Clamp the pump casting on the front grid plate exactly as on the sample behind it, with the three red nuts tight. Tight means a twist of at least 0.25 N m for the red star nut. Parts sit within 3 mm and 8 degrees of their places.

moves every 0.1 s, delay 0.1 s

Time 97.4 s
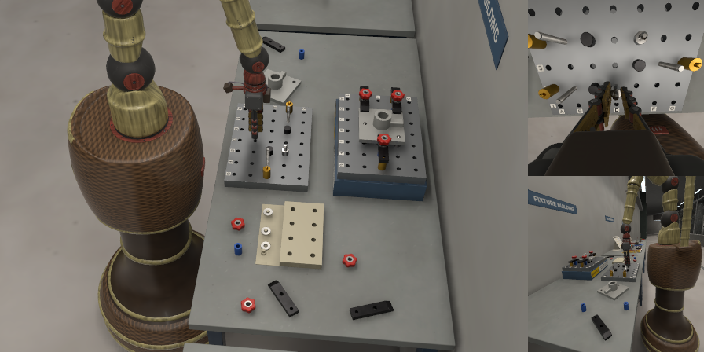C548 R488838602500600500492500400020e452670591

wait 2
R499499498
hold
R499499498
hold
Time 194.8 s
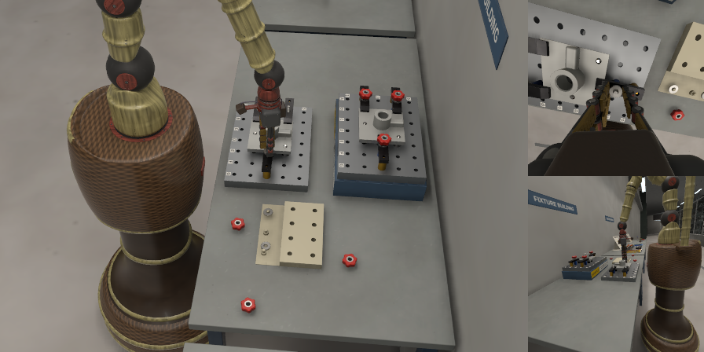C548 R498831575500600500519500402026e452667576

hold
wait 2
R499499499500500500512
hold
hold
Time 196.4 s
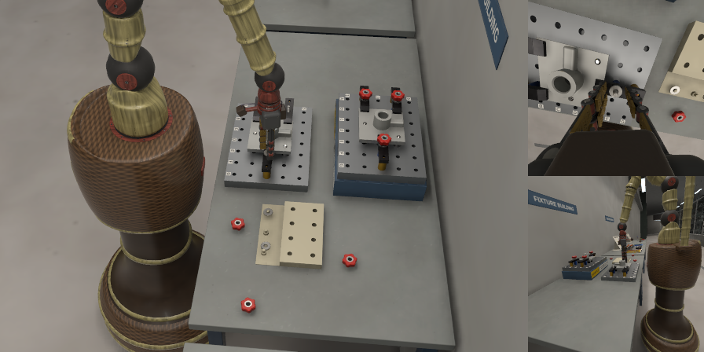C548 R498832575500600500519500402038e453668576

R499480492
R499487477
R499497461
R499507448
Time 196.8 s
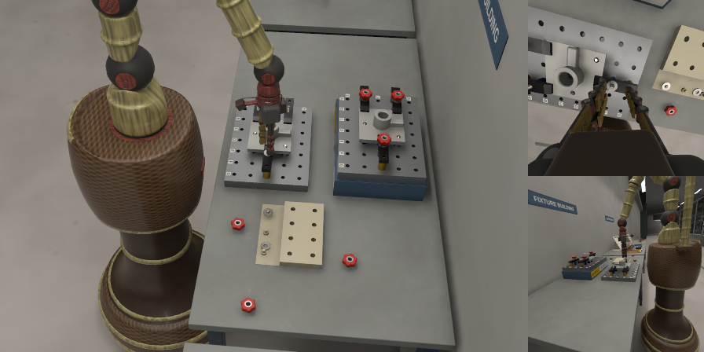C548 R498824571500600500519500402038e447664574

R499515441
R498521440
R497524444
R498525453
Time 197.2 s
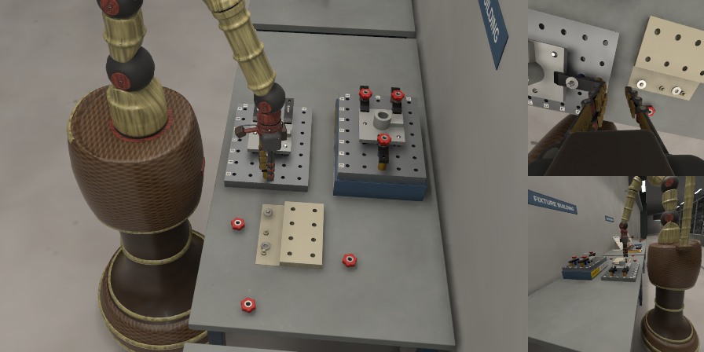C548 R498830547500600501519501402038e452668561

R498524465
R498519480
R499512492
R500506498
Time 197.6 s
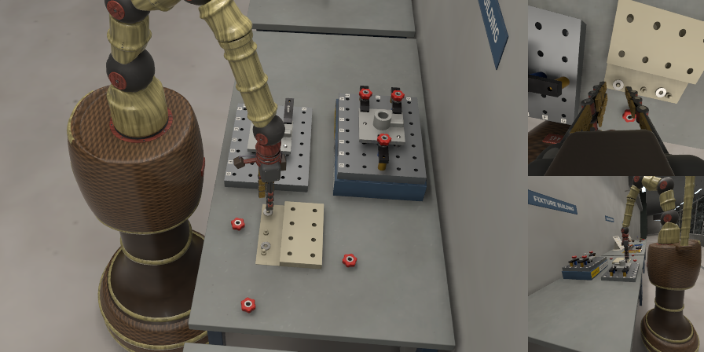C548 R497841532500600501519501402038e458676550

hold
R499500500
hold
hold
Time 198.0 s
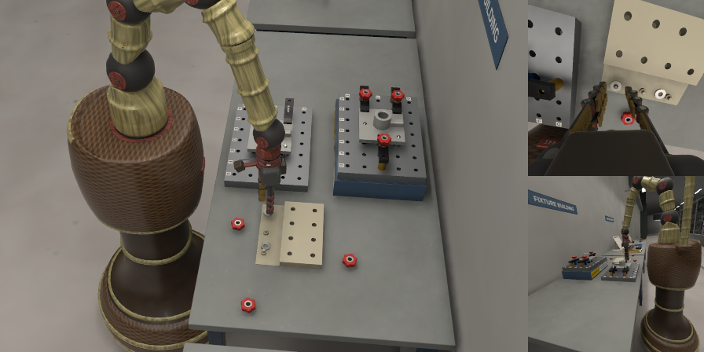C548 R497842531500600500519500402038e459677550

hold
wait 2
R499498502
hold
hold
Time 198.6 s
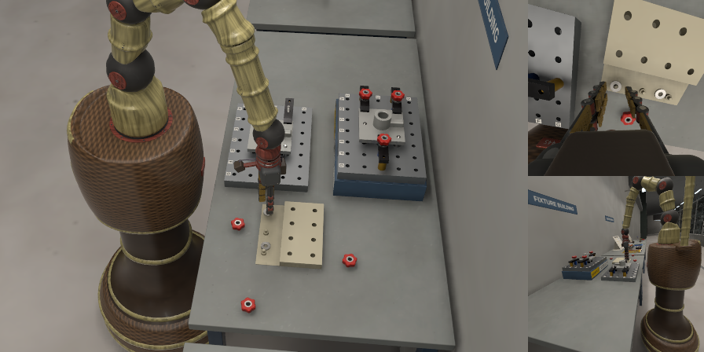C548 R497843531500600500519500402038e459677550

hold
R500507500
R500514501
R500516501
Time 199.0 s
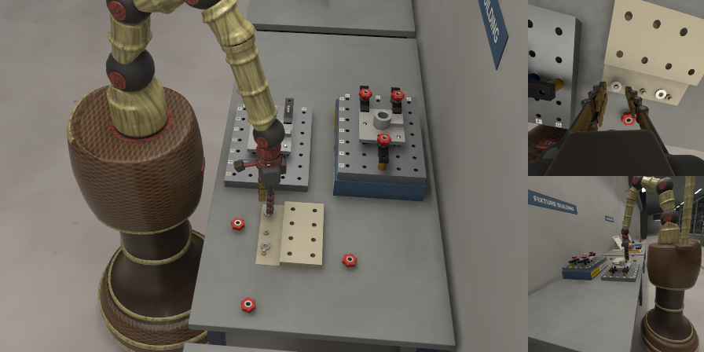C548 R497844531500600500519500402038e460678549

R500513500
R499507500
hold
hold
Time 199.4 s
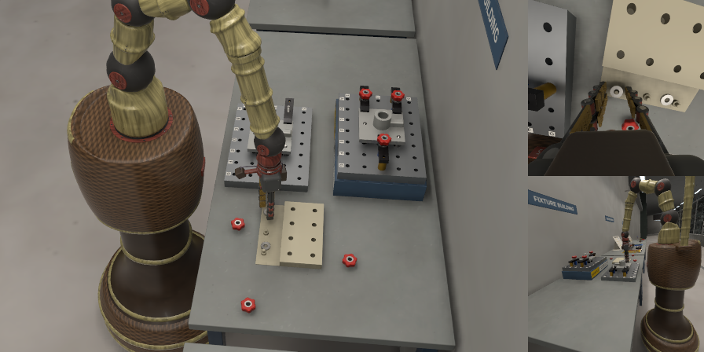C548 R498850531499600500519500402038e464683548

R499498501500500500479
hold
hold
hold
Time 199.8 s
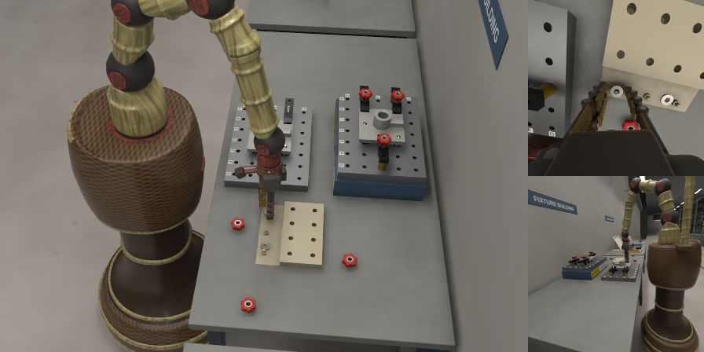C548 R498850532500600500519500402038e464682548

hold
hold
hold
hold
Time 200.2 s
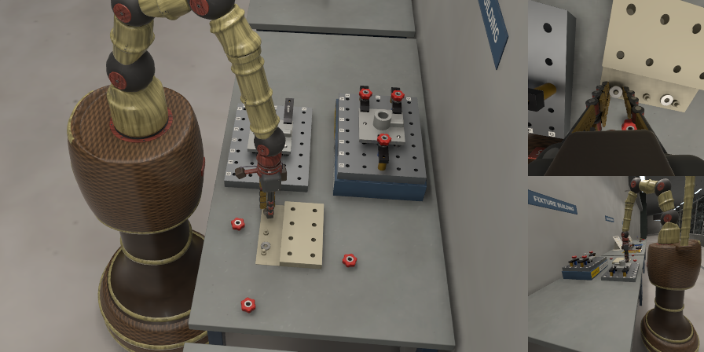C548 R498850531500600500519500402027e464682548

hold
hold
hold
hold
R498491501
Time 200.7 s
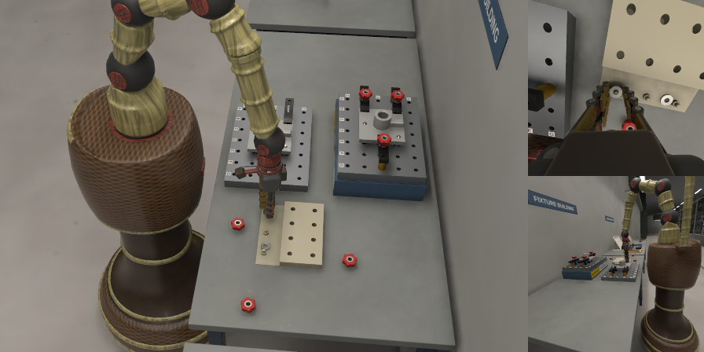C548 R498850531500600500519500402026e464682548

R499482502
R501470511
R503463523
R506463538500500500500
